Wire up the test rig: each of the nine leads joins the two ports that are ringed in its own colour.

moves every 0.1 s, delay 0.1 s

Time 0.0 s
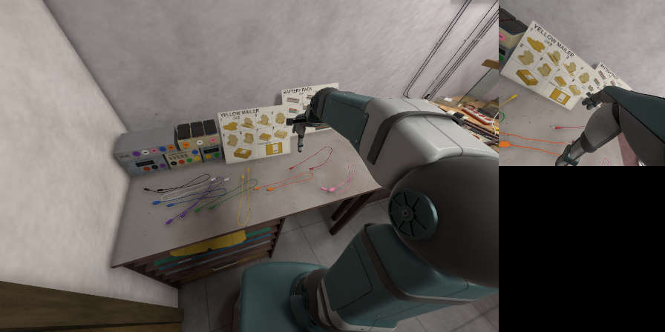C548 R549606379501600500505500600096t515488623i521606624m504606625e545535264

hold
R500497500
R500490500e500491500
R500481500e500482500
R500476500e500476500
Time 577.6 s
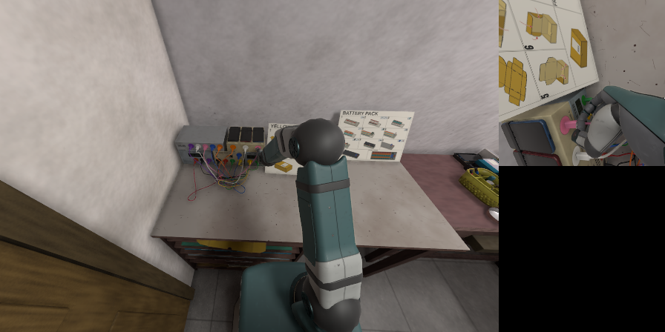C548 R512656417463516592524597493000t518538605i520548606m506545562e533555312

hold
R497500511
R497500512
R497500513
R497501514
hold
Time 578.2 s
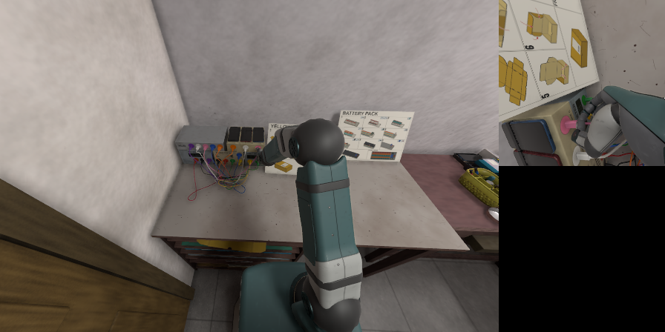C548 R512656417463516592524597493000t518538605i520548606m506545562e533555313

hold
R497500511
R497500508
R498500506
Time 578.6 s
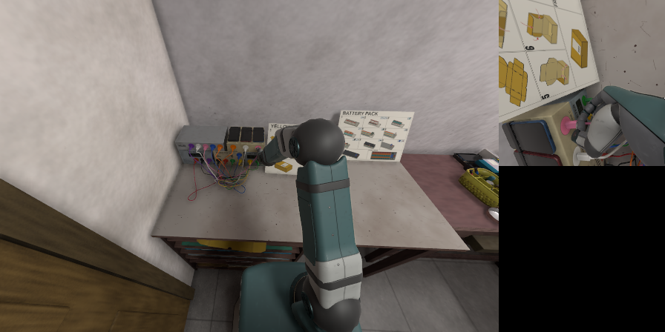C548 R512656417463516592524597493000t518538605i520548605m506545562e534555313

R498500503
R498500503
R496500502
R496500502t501513493i502491493m500500502
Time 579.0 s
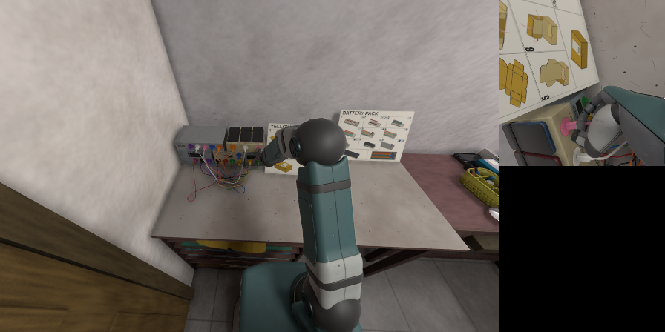C548 R512656416463516592524597493000t518538605i520548606m506545562e533555311

Rt500502498i500504499m500499507
Rt499494502i498513501m500500507
Rt500492502i498514501m500499509
Rt500492502i498512502m500500507
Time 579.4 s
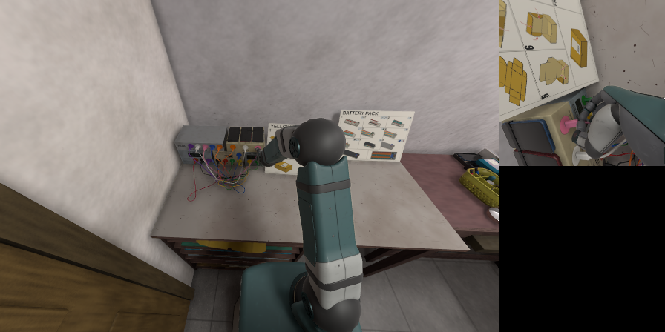C548 R511656416463516592524597493000t517538605i519553606m506544568e533555311

Rt500492502i499505501m500499506
Rt500497500i500500501m500500504
Rt500501500i500499500m500500503
R500500500
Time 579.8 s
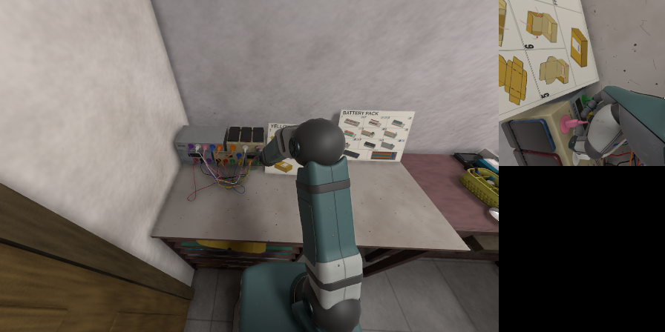C548 R511656416463516591524597493009t517529607i518564608m506543575e533555311

hold
R500500500
R500500499m500501500
hold
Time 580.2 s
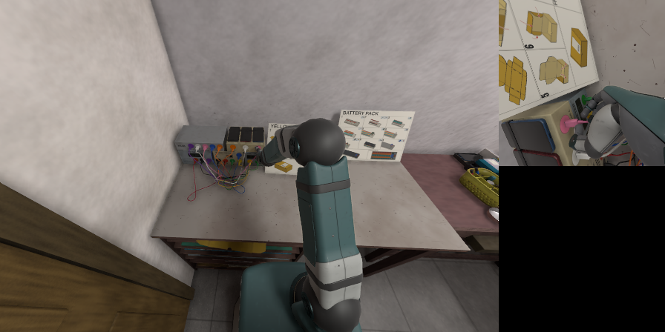C548 R511656416463516591524597493007t517531607i518563608m506543576e533555311

hold
Rm499501500
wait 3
R500501499m500500499
hold
hold
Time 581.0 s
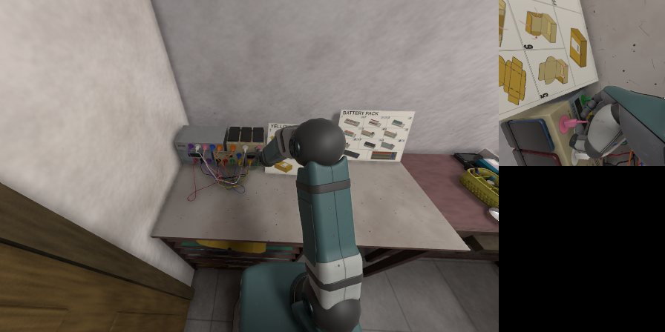C548 R511656416463516591524597493007t517531607i518563608m506544574e533555311

hold
Rt500504500i500495500
hold
Rt500504500i500495500
Ri501494500
Ri501494500
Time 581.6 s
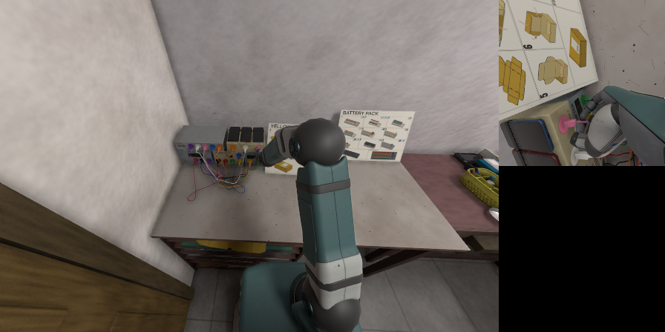C548 R511656415463516591524597493001t517535607i518559608m506544573e533555311

Rt500502499i501494499
Rt500497499i500494499
Ri500495499
Ri501495499
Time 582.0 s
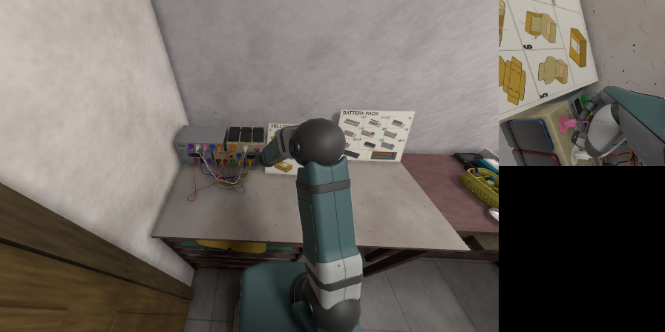C548 R511656415463516591524597493000t517536606i519553608m506544573e533555311

Rt501502499i501498498
R500499500t501510496i502492494m500500499
Rt502517491i503486489m501500497
Rt503518490i504484488
